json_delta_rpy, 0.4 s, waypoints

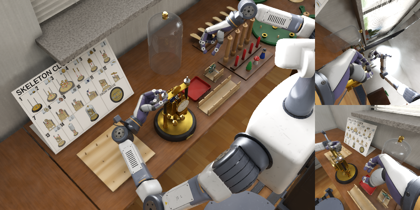R 509 -209 284, -24 52 -82, 91 42 0, 19, tips 15 30 124, 24 64 126, 6 64 125, -10 40 66, -21 39 60. L 493 75 255, -56 -76 34, -82 58 -5, 11, tips 15 -29 124, 15 -65 125, 7 -45 62, -10 -43 56, -22 -42 51. Base. Camera -87 645 1322, 43 -40 -81, -70 -71 -2

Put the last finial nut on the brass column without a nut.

{"right": {"position": {"x": 0.1, "y": 0.2, "z": -0.2}, "grip": 0.19, "thumb": {"thumb_x": 0.0, "thumb_y": 0.1, "thumb_z": 0.0}, "middle": {"middle_x": -0.1, "middle_y": 0.4, "middle_z": -0.8}, "ring": {"ring_x": -0.1, "ring_y": 0.0, "ring_z": -0.2}, "little": {"little_x": 0.2, "little_y": -0.1, "little_z": 0.1}}, "left": {"position": {"x": -0.2, "y": -0.3, "z": -4.3}, "grip": 0.00, "thumb": {"thumb_x": 1.1, "thumb_y": -12.0, "thumb_z": -3.0}, "index": {"index_x": 1.9, "index_y": 11.8, "index_z": -2.6}, "middle": {"middle_x": 0.0, "middle_y": 0.0, "middle_z": -0.1}, "ring": {"ring_x": -0.2, "ring_y": -0.3, "ring_z": -0.2}, "little": {"little_x": 0.4, "little_y": 0.0, "little_z": 0.1}}}
